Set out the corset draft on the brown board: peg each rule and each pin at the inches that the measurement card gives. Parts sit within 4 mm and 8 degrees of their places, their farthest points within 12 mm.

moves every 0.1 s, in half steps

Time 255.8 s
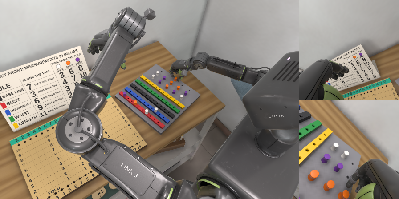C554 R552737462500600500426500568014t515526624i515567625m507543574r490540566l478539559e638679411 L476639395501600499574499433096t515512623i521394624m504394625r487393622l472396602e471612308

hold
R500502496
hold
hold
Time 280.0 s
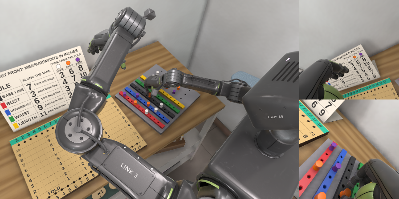C554 R517732428500600500426500567001t515535624i516557625m507545563r490542556l478542551e611692405 L477639395501600499574499433096t515512623i521394624m504394625r487393622l472396602e471612309

R503516499
R502516496
R501516498
R501512498
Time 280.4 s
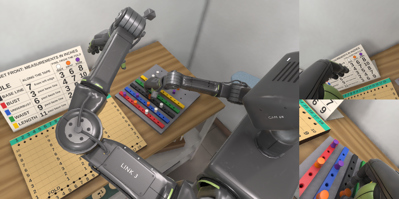C554 R517735428500600500426500567001t515535624i516557625m507545563r490542556l478542551e612693404 L477639395501600500574499433096t515512623i521394624m504394625r487393622l472396602e471612309

hold
hold
R503504499t501508498i501492498
R503502499t500501500i500500501
Rt500498500i500502500
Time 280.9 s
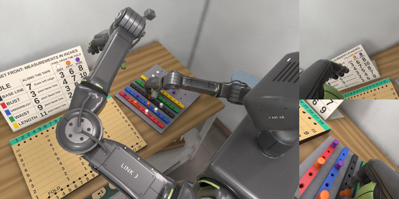C554 R517735428499600500426500567002t515534624i516557626m507545563r490542556l478542551e612693404 L477639395501600499574499433096t515512623i521394624m504394625r487393622l472396602e471612309

R503500499t500496500i499504500
R501496498t500493500i499508499m500500502r500499502l500499501
R501490498t500493500i499509500m500500504r501497503l500499504
R501472498t500496500i500506500m500499504r500499506l500499503
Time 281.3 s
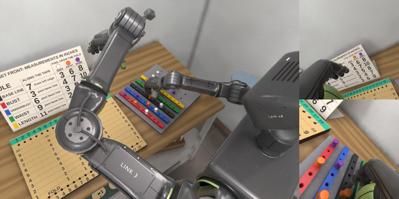C554 R517735428500600500426500567012t515527624i515565625m507545565r490541558l478541552e612693404 L477639395501600499574499433096t515512623i521394624m504394625r487393622l472396602e471612309

R504458502t500499500i500502500m499499507l501499505e498484517
R513462519m499500504r500500503l501499504
R526474543m499501504r500500502l500500503
R536486564m500500502r500500502l500500502
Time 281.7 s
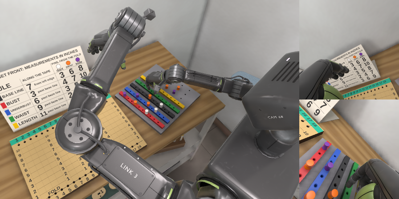C554 R520728433500600500426500567014t515526624i515567625m506544570r490540563l479540558e614689408 L476639395501600500574499433096t515512623i521394624m504394625r487393622l472396602e471612309

R543494572m500500502r500500502
R544496574m500500502r500500502
R544498574m500500502r500500502l501499501
R543500576
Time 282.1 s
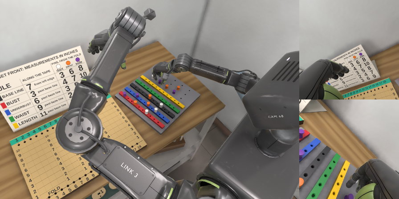C554 R529728450500600500426500567014t515526624i515567625m506544573r490540565l478539559e621684412 L477639395501600499574499433096t515512623i521394624m504394625r487393622l472396602e471612309

R541504571
R533514556m500500501
R524526538
R513534519
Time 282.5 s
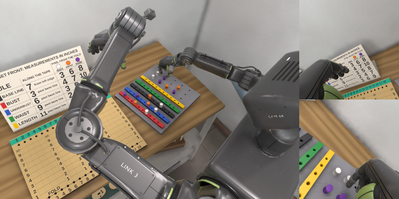C554 R536731463500600500426500567014t515526624i515567625m506544574r490540566l479539560e623681413 L477639395501600499574499433096t515512623i521394624m504394625r487393622l472396602e471612308

R503534504
R500526496
R502518496
R500508496
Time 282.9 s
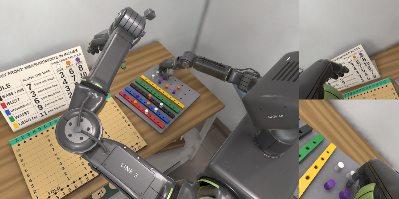C554 R537738464500600500426500567014t515526624i515567625m506544574r490540566l479539560e623683412 L476639395501600499574499433096t515512623i521394624m504394625r487393622l472396602e471612308

hold
R499498497
hold
Rt500505500i500496500
hold
